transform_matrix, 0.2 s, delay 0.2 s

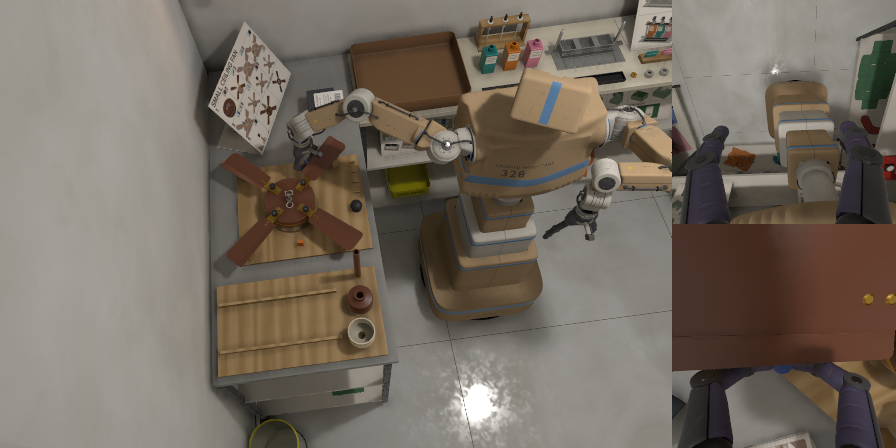R -184 -727 35, 0 0 -100, 71 -70 0, 13, tips 0 -16 129, 0 14 130. L 282 92 152, 0 0 -100, 0 -100 0, 126, tips 0 75 146, 0 -74 147. Base. Camera 970 -629 1754, -46 -1 -89, 11 99 -7
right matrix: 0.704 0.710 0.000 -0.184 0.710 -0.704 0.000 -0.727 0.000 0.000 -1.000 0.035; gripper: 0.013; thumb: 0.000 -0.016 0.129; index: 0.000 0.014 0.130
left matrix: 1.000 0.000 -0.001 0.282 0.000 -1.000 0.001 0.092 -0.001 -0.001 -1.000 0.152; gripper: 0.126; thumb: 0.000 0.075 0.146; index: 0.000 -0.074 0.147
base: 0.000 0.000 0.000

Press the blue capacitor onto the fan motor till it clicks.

right matrix: 0.704 0.710 0.000 -0.184 0.710 -0.704 0.000 -0.727 0.000 0.000 -1.000 0.039; gripper: 0.000; thumb: 0.000 -0.002 0.122; index: 0.000 -0.008 0.116
left matrix: 1.000 0.000 -0.001 0.282 0.000 -1.000 0.000 0.092 -0.001 0.000 -1.000 0.152
